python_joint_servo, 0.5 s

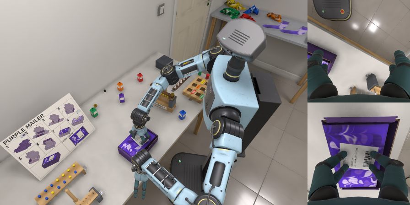R joints 64 -3 -92 62 -114 77 97, 449 69 81, 1 0 -100, -87 48 -1, 51, tips 19 -34 131, 19 33 131, -19 33 131, -19 -34 131. L joints 20 72 -39 117 67 -82 -53, 381 331 141, 0 0 -100, 0 100 0, 112, tips 19 83 121, 19 -83 121, -19 -83 121, -19 82 121. Torso joints 814. Base. Camera 296 676 1117, 8 -66 -75, -99 -15 2
right.servo_j([1.109, -0.046, -1.611, 1.088, -1.986, 1.348, 1.697])
right.gripper.move(0.051)
right.move_thumb(0.019, -0.034, 0.131)
right.move_index(0.019, 0.033, 0.131)
right.move_middle(-0.019, 0.033, 0.131)
right.move_ring(-0.019, -0.034, 0.131)
left.servo_j([0.344, 1.256, -0.676, 2.035, 1.163, -1.433, -0.922])
left.gripper.move(0.112)
left.move_thumb(0.019, 0.083, 0.121)
left.move_index(0.019, -0.083, 0.121)
left.move_middle(-0.019, -0.083, 0.121)
left.move_ring(-0.019, 0.082, 0.121)
torso.move(0.814)
base.move(0.000, 0.000, 0.000)

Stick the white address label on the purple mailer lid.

right.servo_j([1.099, -0.050, -1.617, 1.103, -1.989, 1.347, 1.717])
right.gripper.move(0.049)
right.move_thumb(0.019, -0.035, 0.131)
right.move_index(0.019, 0.030, 0.131)
right.move_middle(-0.019, 0.030, 0.131)
right.move_ring(-0.019, -0.032, 0.131)
left.servo_j([0.344, 1.257, -0.675, 2.034, 1.165, -1.432, -0.924])
left.move_thumb(0.019, 0.083, 0.120)
left.move_index(0.019, -0.083, 0.120)
left.move_middle(-0.019, -0.082, 0.121)
left.move_ring(-0.019, 0.082, 0.120)
